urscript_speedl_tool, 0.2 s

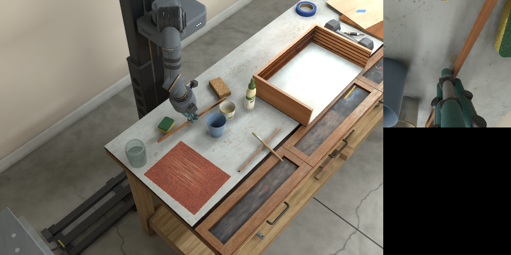R -32 1379 1131, 22 96 18, -96 25 -14, 12. Base. Camera 1421, -2 79 62, 100 3 0

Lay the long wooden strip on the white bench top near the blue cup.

speedl(in_tool([0.028, 0.010, 0.078, 0.01, -0.01, -0.02]), a=5)
rq_move(255)
set_base([0.000, 0.000, 0.00])
